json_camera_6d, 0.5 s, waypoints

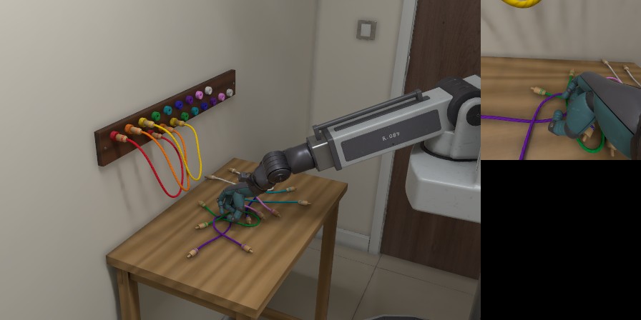R -44 170 1452, -34 93 11, -55 -29 78, 11, tips 18 27 104, 17 69 105, 6 36 87, -9 31 79, -18 32 70. Base. Camera 784, 1 -91 -42
{"arm": {"position": [-0.044, 0.170, 1.452], "rotation": [-0.762, -0.210, -0.613, -0.550, -0.291, 0.783], "gripper": 0.011, "thumb": [0.018, 0.027, 0.104], "index": [0.017, 0.069, 0.105], "middle": [0.006, 0.036, 0.087], "ring": [-0.009, 0.031, 0.079], "little": [-0.018, 0.032, 0.070]}, "base": [0.000, 0.000, 0.000]}

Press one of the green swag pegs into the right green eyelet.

{"arm": {"position": [-0.059, 0.183, 1.422], "rotation": [-0.739, -0.212, -0.639, -0.583, -0.273, 0.765], "gripper": 0.008, "thumb": [0.018, 0.028, 0.105], "index": [0.018, 0.068, 0.105], "middle": [0.006, 0.036, 0.087], "ring": [-0.009, 0.031, 0.077], "little": [-0.018, 0.032, 0.071]}, "base": [0.000, 0.000, 0.000]}
